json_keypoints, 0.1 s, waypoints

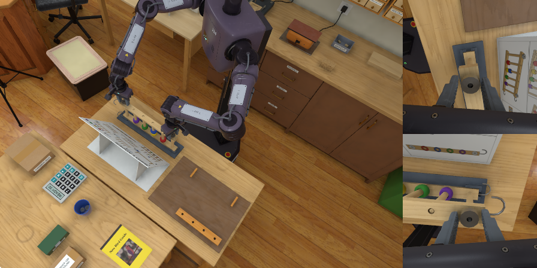R 584 -28 1025, -1 0 -100, 68 -74 0, 37. L 409 247 1025, 0 0 -100, 95 31 0, 37. Base. Camera 641 887 2326, -25 -40 -88, -92 38 9
{"right": {"points": [585.0, -28.1, 1145.1, 564.8, -6.9, 1025.2, 603.7, -49.2, 1024.9]}, "left": {"points": [408.7, 247.7, 1144.9, 435.9, 256.2, 1024.9, 381.8, 238.5, 1024.9]}, "base": [0.0, 0.0, 0.000]}

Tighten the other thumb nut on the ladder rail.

{"right": {"points": [585.2, -27.5, 1143.7, 555.9, -23.9, 1023.9, 612.8, -31.7, 1023.5]}, "left": {"points": [408.8, 246.4, 1144.4, 424.4, 270.8, 1024.4, 393.4, 221.8, 1024.5]}, "base": [0.4, 0.1, 0.000]}
